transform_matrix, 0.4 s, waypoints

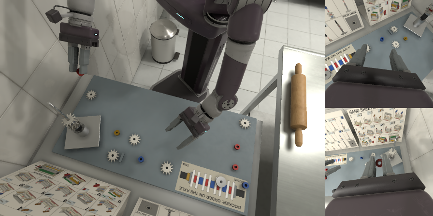R 581 102 382, 57 46 -68, 63 -78 0, 22. L 436 410 188, 74 -9 -66, -12 -99 0, 67. Base. Camera 593 533 849, -26 -33 -91, -80 61 1
right matrix: 0.527 0.629 0.572 0.581 0.424 -0.778 0.464 0.102 0.737 -0.001 -0.676 0.382; gripper: 0.022
left matrix: 0.657 -0.121 0.744 0.436 -0.079 -0.993 -0.092 0.410 0.750 0.002 -0.661 0.188; gripper: 0.067
base: 0.000 0.000 0.000

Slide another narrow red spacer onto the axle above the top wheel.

right matrix: 0.589 0.479 0.651 0.677 0.325 -0.878 0.352 0.088 0.740 0.004 -0.673 0.363; gripper: 0.019
left matrix: 0.667 0.079 0.741 0.335 0.050 -0.997 0.060 0.483 0.743 -0.003 -0.669 0.169
